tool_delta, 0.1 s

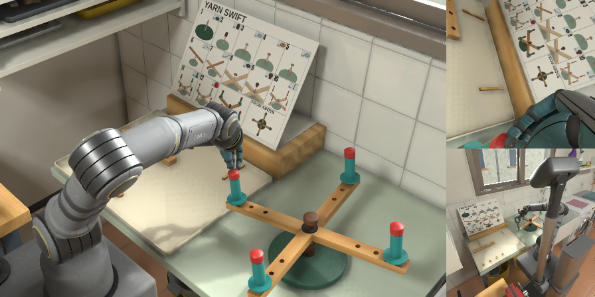R 22 814 991, 11 99 -7, 23 4 97, 0, tips 16 38 102, 18 50 106, 4 50 105. Base. Camera 991, 0 61 79, 100 0 0

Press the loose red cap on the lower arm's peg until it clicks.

R499498515501500500515t495483504i500499500m500500500 B500500500
